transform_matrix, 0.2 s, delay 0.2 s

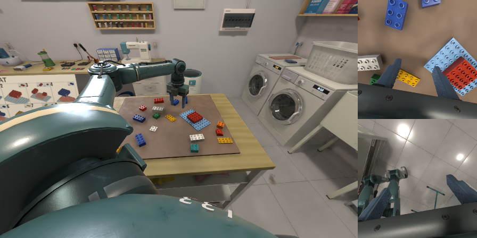R 301 -413 229, 0 0 -100, 0 -100 0, 110. L 490 468 70, -1 -1 -100, 31 -95 0, 62. Base. Head 45 41. Camera 89 59 459, 53 53 -66, 71 -71 0
right matrix: 1.000 0.001 0.001 0.301 0.001 -1.000 0.001 -0.413 0.001 -0.001 -1.000 0.229; gripper: 0.110
left matrix: 0.950 0.313 -0.010 0.490 0.313 -0.950 -0.006 0.468 -0.011 0.003 -1.000 0.070; gripper: 0.062
base: 0.000 0.000 0.000
head: 0.784 0.719

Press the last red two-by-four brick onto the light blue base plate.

right matrix: 1.000 0.000 0.000 0.301 0.000 -1.000 0.000 -0.413 0.000 0.000 -1.000 0.229
left matrix: 0.809 0.588 -0.009 0.486 0.588 -0.809 -0.004 0.546 -0.010 -0.002 -1.000 0.066
